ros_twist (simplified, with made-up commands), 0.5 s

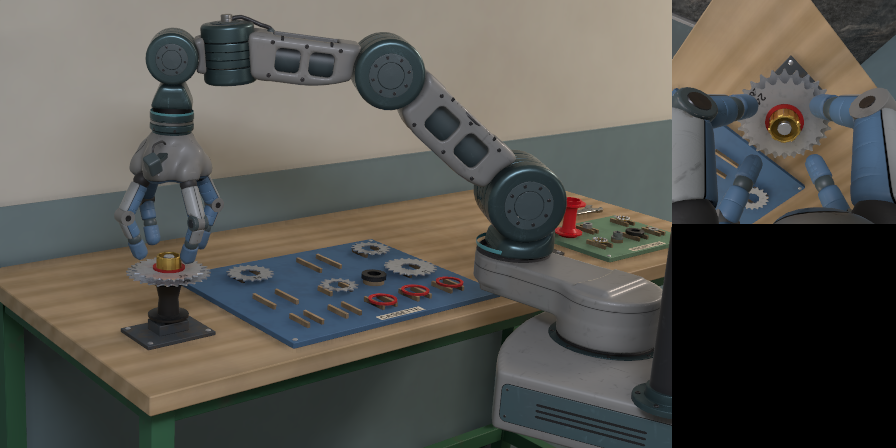R 630 224 128, 0 0 -100, 92 -40 0, 74, tips 0 -47 157, 46 0 158, 0 46 158, -47 0 158. Base. Camera -258 1447 605, 44 -85 -28, -88 -47 5

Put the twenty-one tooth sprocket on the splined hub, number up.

twist: {linear: {x: -0.059, y: -0.145, z: 0.026}, angular: {x: 0.00, y: -0.01, z: 0.03}}
gripper: {position: 0.074}
thumb: {thumb_x: 0.000, thumb_y: 0.000, thumb_z: 0.000}
index: {index_x: 0.000, index_y: 0.000, index_z: 0.000}
middle: {middle_x: 0.000, middle_y: 0.000, middle_z: 0.000}
ring: {ring_x: 0.000, ring_y: 0.000, ring_z: 0.000}
cmd_vel: {linear: {x: 0.000, y: 0.000}, angular: {z: 0.000}}
